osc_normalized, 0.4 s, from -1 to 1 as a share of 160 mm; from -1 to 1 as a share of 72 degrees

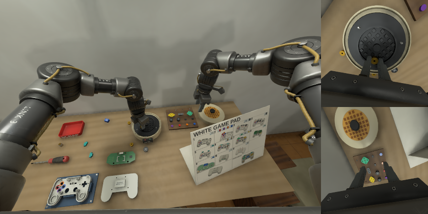R 624 -251 156, 0 0 -100, -100 -5 0, 50. L 546 90 81, 0 0 -100, -75 -66 0, 19. Base. Camera 155 -28 700, 65 0 -76, -1 -100 -2

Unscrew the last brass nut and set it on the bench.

[0.000, 0.000, 0.000, 0.000, 0.000, 0.000, 0.09, 0.002, 0.090, 0.108, 0.000, 0.000, 0.000, 1.00, 0.000, 0.000, 0.000]
